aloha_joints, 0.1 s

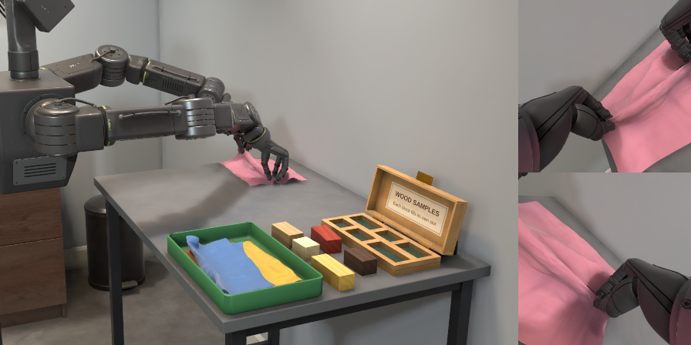R joints 90 1 -106 47 -113 56 -117, 704 0 813, 2 0 -100, 100 -7 2, 0, tips 13 26 104, 16 39 104, 3 39 105, -11 38 102, -24 40 91. L joints 101 28 -118 66 83 -42 42, 703 177 846, 2 0 -100, -99 11 -2, 0, tips 15 -32 104, 18 -43 106, 4 -44 103, -11 -38 102, -23 -40 92. Torso joints 593. Base. Camera -279 -1697 1412, 46 84 -29, 88 -48 2
[1.765, 0.486, -2.057, 1.158, 1.454, -0.729, 0.725, 0.00, 0.015, -0.032, 0.104, 0.018, -0.043, 0.106, 0.004, -0.044, 0.103, -0.011, -0.038, 0.102, -0.023, -0.040, 0.092, 1.569, 0.021, -1.853, 0.827, -1.978, 0.978, -2.045, 0.01, 0.013, 0.026, 0.104, 0.016, 0.039, 0.104, 0.003, 0.039, 0.105, -0.011, 0.038, 0.102, -0.024, 0.040, 0.091, 0.593, 0.000, 0.000, 0.000]

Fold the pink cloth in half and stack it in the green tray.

[1.764, 0.485, -2.056, 1.155, 1.456, -0.729, 0.722, 0.00, 0.018, -0.065, 0.085, 0.015, -0.019, 0.093, 0.003, -0.041, 0.101, -0.010, -0.038, 0.102, -0.024, -0.040, 0.092, 1.564, 0.021, -1.855, 0.824, -1.979, 0.975, -2.044, 0.00, 0.014, 0.045, 0.097, 0.016, 0.028, 0.099, 0.004, 0.032, 0.102, -0.011, 0.038, 0.102, -0.024, 0.040, 0.091, 0.593, 0.000, 0.000, 0.000]
